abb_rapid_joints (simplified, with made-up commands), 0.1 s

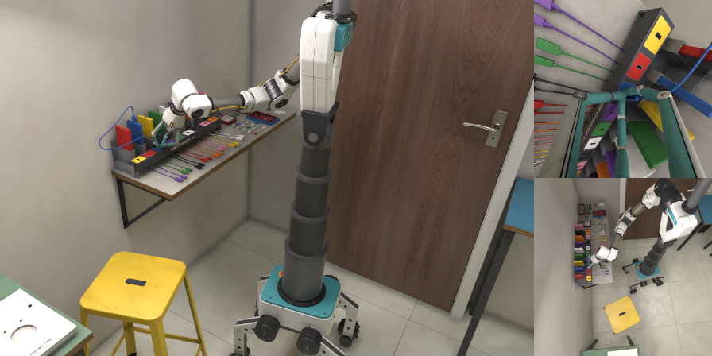R joints 33 15 -60 92 8 -87 70, 630 -45 894, 48 -11 -87, 85 -19 49, 0, tips 0 1 194, 6 2 198, -7 1 198. Torso joints 521. Base. Camera -278 1327 1737, 27 -81 -52, -94 -34 4
MoveAbsJ [32.8,14.6,-59.7,92.4,7.7,-87.2,69.9], v10, fine, tool0;
g_MoveTo 0.0;
Set_thumb [0.0,0.6,194.1];
Set_index [6.3,1.8,197.5];
Set_middle [-6.8,0.6,198.0];
Set_torso [521.0];
Set_base [0.0,0.0,0.0];

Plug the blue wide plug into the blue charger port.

MoveAbsJ [32.8,14.7,-59.6,93.2,7.8,-87.9,69.9], v40, fine, tool0;
Set_thumb [0.0,-6.3,199.1];
Set_index [5.3,2.8,199.5];
Set_middle [-3.8,2.6,199.8];
Set_base [0.0,0.2,0.0];
